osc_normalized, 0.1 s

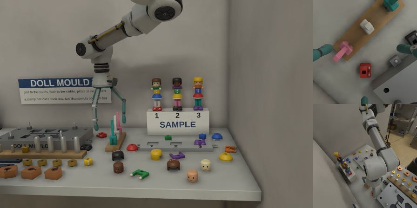R 497 -341 70, 0 0 -100, -4 100 0, 134, tips 0 -73 200, 64 37 200, -64 37 200. Base. Camera -541 -339 344, 96 -20 -20, -21 -98 -3

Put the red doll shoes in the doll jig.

[0.029, 0.020, -0.018, 0.000, 0.000, 0.000, -0.32, 0.000, 0.021, 0.000, -0.020, -0.013, 0.000, 0.021, -0.014, 0.000, 0.000, 0.000, 0.000]
